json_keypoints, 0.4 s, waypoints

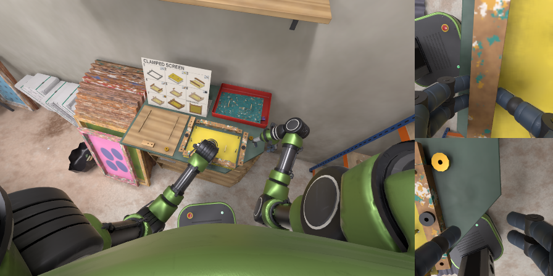R 427 -332 88, 0 0 -100, -36 -93 0, 51, tips 0 -34 145, 12 34 147, -12 34 147. L 402 -42 48, -5 3 -100, 94 -34 -6, 22, tips 0 19 144, 12 -20 146, -12 -20 146. Base. Head -5 62. Camera 97 -7 859, 47 -4 -88, -8 -100 0
{"right": {"points": [427.2, -332.1, 207.9, 440.2, -299.1, 87.9, 414.7, -365.3, 87.9], "thumb": [0.0, -34.5, 145.3], "index": [11.5, 33.6, 146.6], "middle": [-11.5, 33.5, 146.8]}, "left": {"points": [408.2, -45.3, 168.0, 421.4, -49.0, 47.0, 382.1, -34.7, 49.5], "thumb": [0.0, 18.9, 143.6], "index": [11.5, -20.1, 145.9], "middle": [-11.5, -20.0, 145.9]}, "base": [0.0, 0.0, 0.000], "head": [-0.081, 1.079]}

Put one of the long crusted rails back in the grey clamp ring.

{"right": {"points": [427.0, -332.0, 208.5, 440.6, -298.9, 88.5, 415.0, -365.5, 88.5], "thumb": [0.0, -34.8, 145.3], "index": [11.5, 33.6, 146.7], "middle": [-11.5, 33.9, 146.9]}, "left": {"points": [406.6, -44.8, 156.6, 413.5, -46.6, 36.0, 388.0, -37.3, 37.5], "thumb": [0.0, -1.4, 135.4], "index": [11.5, -1.1, 138.9], "middle": [-11.5, -1.1, 139.0]}, "base": [0.3, -0.2, 0.001]}
